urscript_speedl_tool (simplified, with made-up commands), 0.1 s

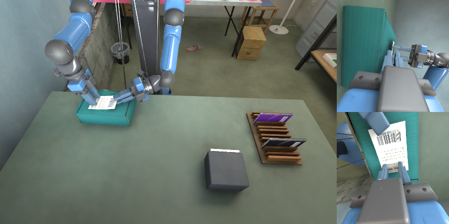R -307 530 468, 17 99 -2, -7 -1 -100, 30. L -208 527 467, -92 18 -36, -21 -98 2, 11. Base. Camera 1455, 1 80 60, 100 -1 0

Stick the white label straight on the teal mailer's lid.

right: speedl(in_tool([0.000, 0.000, 0.000, 0.00, 0.00, 0.00]), a=5)
right: rq_move(173)
left: speedl(in_tool([0.016, 0.003, -0.016, 0.02, 0.02, -0.03]), a=5)
left: rq_move(225)
set_base([0.000, 0.000, 0.00])
